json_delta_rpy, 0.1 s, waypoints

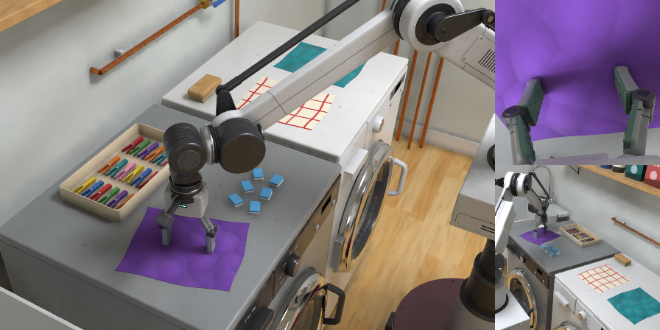R 614 582 11, 0 0 -100, 96 29 0, 83. Camera 77 1345 953, 37 -70 -62, -88 -48 2

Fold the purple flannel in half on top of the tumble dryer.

{"arm": {"position": {"x": 0.0, "y": 0.0, "z": -4.0}, "rotation": {"roll": 0.2, "pitch": 0.5, "yaw": -0.5}}}
